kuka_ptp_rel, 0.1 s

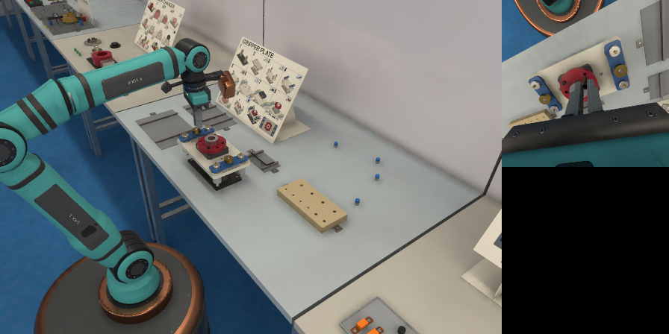R joints -18 -27 114 0 92 15, 367 98 1035, 0 0 -100, -4 100 0, 9. Base. Camera 110 -1021 1700, 29 75 -59, 93 -37 -1

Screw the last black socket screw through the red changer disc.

PTP_REL {A1 0.05, A2 0.02, A3 0.15, A4 0.00, A5 -0.17, A6 -0.05}
GRIP(4.4)
